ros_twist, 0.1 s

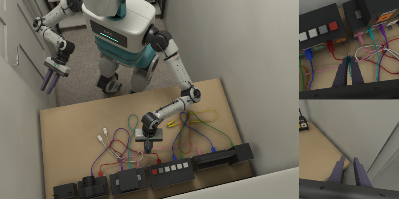R 488 -202 949, 86 -7 -50, -8 -100 0, 28. L 502 420 897, 28 16 -95, 49 -87 0, 11. Base. Camera 766 485 2255, -35 -13 -93, -47 88 5

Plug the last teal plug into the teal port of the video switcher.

right_twist: {linear: {x: 0.000, y: 0.000, z: 0.000}, angular: {x: 0.00, y: 0.00, z: 0.00}}
right_gripper: {position: 0.028}
left_twist: {linear: {x: -0.126, y: 0.196, z: -0.021}, angular: {x: 0.00, y: -0.01, z: 0.50}}
left_gripper: {position: 0.000}
cmd_vel: {linear: {x: 0.000, y: 0.000}, angular: {z: 0.00}}
